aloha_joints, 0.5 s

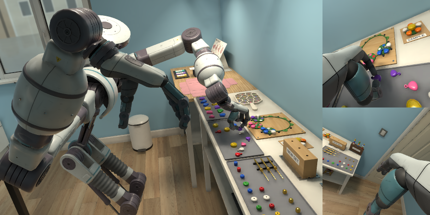R joints 16 82 65 97 87 -105 0, 476 -703 1299, 0 0 -100, 100 0 0, 119, tips 21 -14 152, 30 130 154, 6 130 155. L joints 135 17 -120 103 68 -82 125, 747 -9 900, -1 1 -100, -81 -59 0, 6, tips 24 -38 134, 27 -73 136, 9 -55 80. Torso joints 409. Camera 611 -1231 1546, -19 91 -37, 98 15 -13
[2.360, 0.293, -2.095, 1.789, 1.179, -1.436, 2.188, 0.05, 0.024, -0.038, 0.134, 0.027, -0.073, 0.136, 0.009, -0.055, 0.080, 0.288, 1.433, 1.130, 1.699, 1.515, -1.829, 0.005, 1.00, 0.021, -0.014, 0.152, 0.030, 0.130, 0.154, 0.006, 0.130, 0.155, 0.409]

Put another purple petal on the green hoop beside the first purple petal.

[2.389, 0.544, -2.179, 1.749, 1.036, -1.006, 1.621, 0.00, 0.025, -0.045, 0.131, 0.028, -0.066, 0.133, 0.009, -0.055, 0.080, 0.288, 1.436, 1.130, 1.696, 1.515, -1.830, 0.005, 1.00, 0.021, -0.014, 0.152, 0.030, 0.130, 0.154, 0.006, 0.130, 0.155, 0.408]
